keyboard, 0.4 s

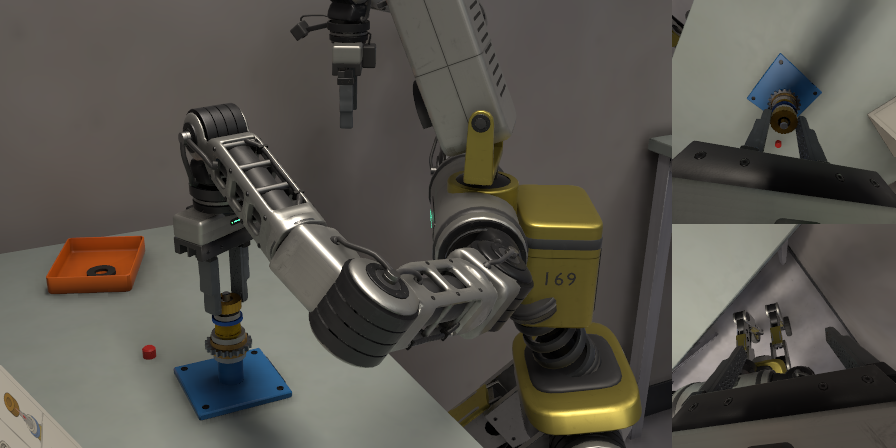R 19 377 1435, 0 100 0, 8 0 100, 110. L -138 482 951, 0 100 0, -62 0 -79, 35. Base. Camera 607, 0 38 93, 100 1 0

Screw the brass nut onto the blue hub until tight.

L> r1 q17 z11
